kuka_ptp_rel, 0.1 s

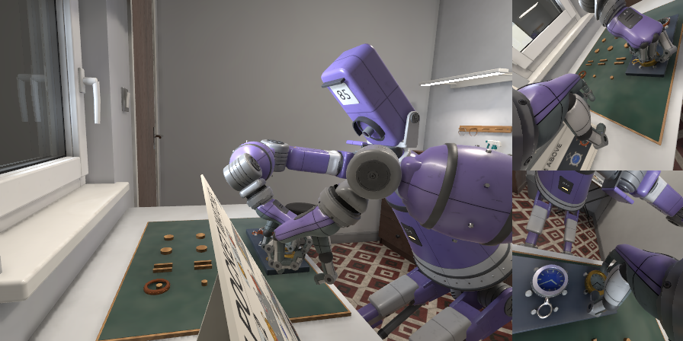R joints 136 7 -97 74 -44 85 92, 458 86 811, -1 0 -100, -88 48 1, 28, tips 16 18 107, 17 76 107, 7 45 63, -10 43 56. L joints 149 81 -97 115 101 -63 -5, 500 280 861, 0 0 -100, -77 64 0, 34, tips 15 -13 110, 15 -80 111, 6 -43 74, -10 -41 66. Torso joints 213. Base. Camera 675 716 1114, -21 -96 -15, -98 21 3

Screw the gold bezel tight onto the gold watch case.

R: PTP_REL {A1 0.06, A2 0.19, A3 0.00, A4 0.36, A5 -0.06, A6 -0.25, A7 0.23}
R: GRIP(12.6)
L: PTP_REL {A1 0.02, A2 -0.03, A3 0.01, A4 0.04, A5 -0.04, A6 -0.02, A7 0.08}
